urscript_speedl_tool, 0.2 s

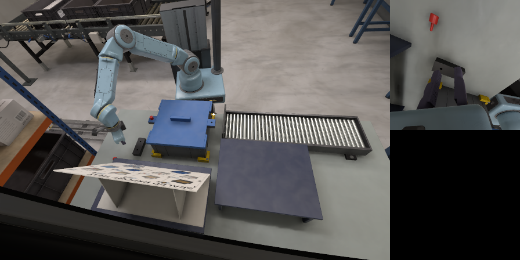R -453 711 503, -5 100 -2, -48 -1 88, 27. Base. Camera 813, -9 80 59, 99 12 0

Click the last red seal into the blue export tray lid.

speedl(in_tool([0.082, -0.007, 0.052, 0.00, -0.44, 0.59]), a=5)
rq_move(159)
set_base([0.000, 0.000, 0.00])
